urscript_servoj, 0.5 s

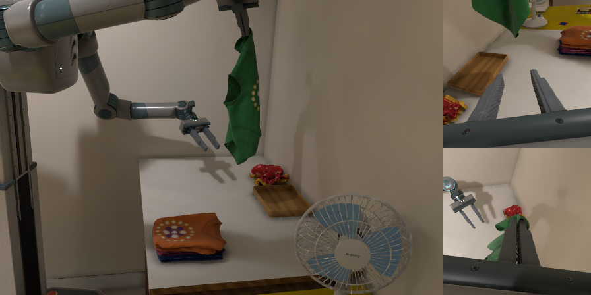R joints 103 14 -80 78 103 -63 -16, 703 137 1460, 23 64 -73, 97 -19 15, 3. L joints 1 31 4 91 90 -60 -70, 597 314 975, 57 -72 -41, -78 -62 0, 50. Torso joints 937. Base. Camera 671 -1387 1539, -2 95 -32, 100 4 5
servoj([1.8053, 0.2468, -1.3927, 1.3653, 1.7948, -1.0956, -0.2806]) # right
rq_move(249) # right
servoj([0.0223, 0.5411, 0.0725, 1.5834, 1.5740, -1.0519, -1.2233]) # left
rq_move(155) # left
set_torso([0.937])
set_base([0.000, 0.000, 0.0000])

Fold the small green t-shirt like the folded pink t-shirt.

servoj([1.8039, 0.2537, -1.3929, 1.3954, 1.7582, -1.0843, -0.3599]) # right
rq_move(255) # right
